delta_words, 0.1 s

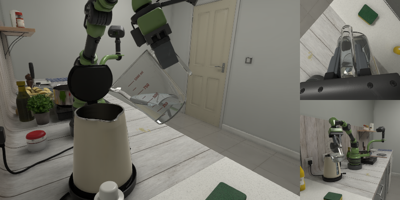R 42 24 416, 47 88 2, 4 0 -100, 22. Camera 359, 1 28 96, 100 -2 0

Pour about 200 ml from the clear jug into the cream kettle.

R left 1 up 1 tipaway 0 close 6
